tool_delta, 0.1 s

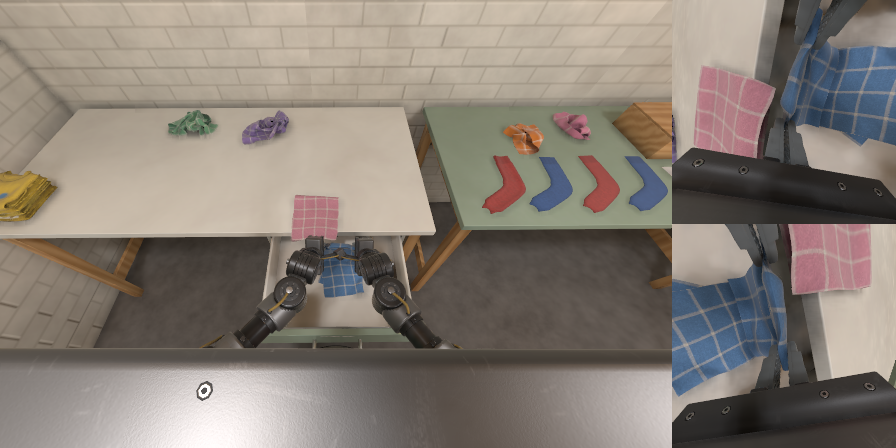R 68 763 394, -18 72 67, 0 -68 74, 11. L -47 755 394, 17 73 66, 0 67 -74, 4. Base. Head 0 57. Camera 1527, 0 84 54, 100 0 0

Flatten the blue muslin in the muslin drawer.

R499497508501500500495 L499503508499500500502 B500500500
